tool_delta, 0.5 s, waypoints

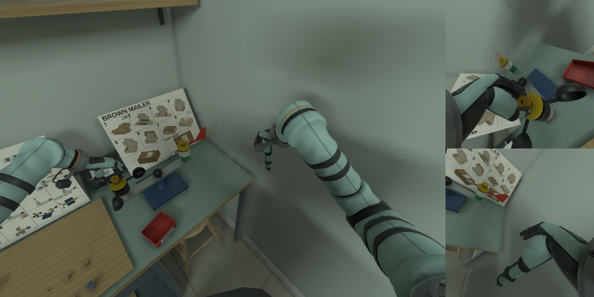R 124 382 384, 0 100 -1, -18 1 98, 81, tips 13 -10 103, 18 89 104, 3 90 105. L -365 498 377, -1 100 -1, -74 -1 -67, 18, tips 12 -24 104, 21 -55 105, 6 -56 105. Base. Camera 685, 1 68 73, 100 -1 0

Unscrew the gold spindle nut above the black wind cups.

R500500500500500500500t500500500 L500500500500500408486t503484495i499507498m500508497 B500500500
